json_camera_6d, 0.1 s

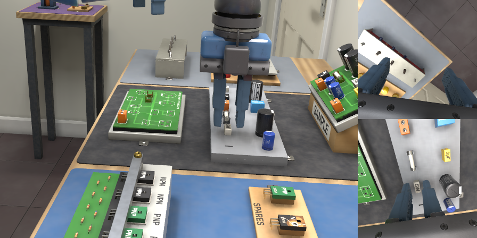R 74 -4 699, -4 92 38, 100 5 -3, 22. L -70 -260 1070, -4 92 38, -46 -36 82, 94. Base. Camera 298, 4 -92 -38
{"right": {"position": [0.074, -0.004, 0.699], "rotation": [0.047, -0.377, 0.925, 0.998, 0.054, -0.028], "gripper": 0.022}, "left": {"position": [-0.070, -0.260, 1.070], "rotation": [-0.888, 0.138, -0.438, -0.457, -0.356, 0.815], "gripper": 0.094}, "base": [0.000, 0.000, 0.000]}

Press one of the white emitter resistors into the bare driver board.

{"right": {"position": [0.074, 0.004, 0.702], "rotation": [0.047, -0.377, 0.925, 0.998, 0.056, -0.028], "gripper": 0.022}, "left": {"position": [-0.070, -0.260, 1.070], "rotation": [-0.888, 0.138, -0.438, -0.457, -0.356, 0.815], "gripper": 0.094}, "base": [0.000, 0.000, 0.000]}
